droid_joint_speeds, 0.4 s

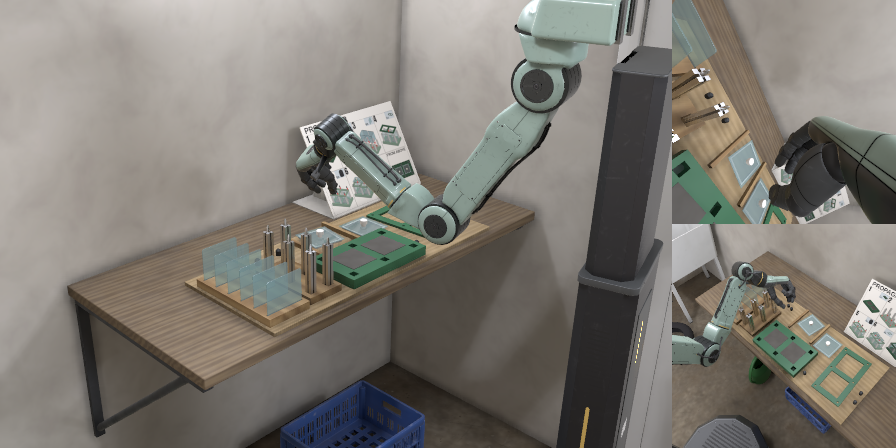R joints 1 24 100 -32 -88 -11, 682 -133 1084, -12 -52 -84, 98 -19 -2, 27, tips 20 32 148, 31 78 150, 8 79 149, -13 49 80. Torso joints 770. Base. Camera -383 1640 1913, 46 -79 -41, -86 -50 0

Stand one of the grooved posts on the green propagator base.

[-0.49, 0.25, -0.66, -0.58, 0.03, 0.47, 0.76, 0.000, 0.000, 0.000, -0.002, -0.001, -0.001, 0.000, 0.000, 0.000, 0.000, 0.000, 0.000, 0.000, 0.000, 0.000, 0.000]
